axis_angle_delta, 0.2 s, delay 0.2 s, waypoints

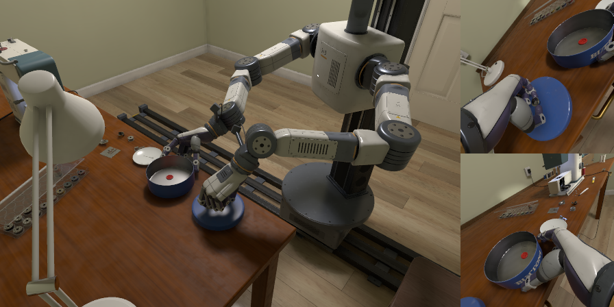R 752 182 23, 54 62 -57, 75 -66 0, 96, tips 15 -12 123, 24 105 124, 6 106 125, -10 40 66, -21 39 60. L 691 383 17, 0 0 -100, -100 -6 0, 6, tips 18 -31 106, 18 -61 108, 6 -44 66, -10 -41 58, -21 -40 53. Base. Camera 861 953 646, -27 -75 -61, -94 34 0

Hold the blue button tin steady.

right position: 0.0 0.0 0.0; thumb: 0.0 0.0 0.0; index: -0.1 0.0 0.0; ring: 0.0 0.0 0.0; little: 0.1 0.0 0.0
left position: 0.6 -1.3 5.0; rotation: 0.23 0.52 0.82 0.5; gripper: 0.0; thumb: 0.0 -0.2 -0.1; index: 0.1 0.4 -0.2; middle: 0.0 -0.1 -0.3; ring: 0.0 -0.1 -0.2; little: 0.0 -0.1 -0.2
base: 0.0 0.0 0.0
